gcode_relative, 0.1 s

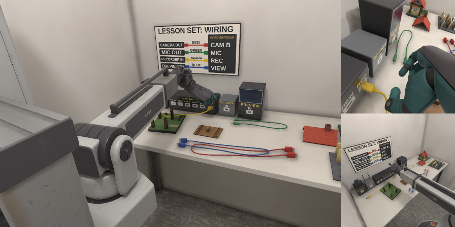R 753 26 102, 43 9 -90, 14 -99 -3, 9, tips 17 28 104, 18 68 106, 6 35 84, -8 30 75, -18 31 66. Base. Camera -276 -492 596, 73 54 -43, 56 -82 -8

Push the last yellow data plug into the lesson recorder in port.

G91 G1 X0.0 Y0.0 Z0.0 A0.0 B0.0 C0.0 S8.9
M100 (little) 0.3 0.1 1.4
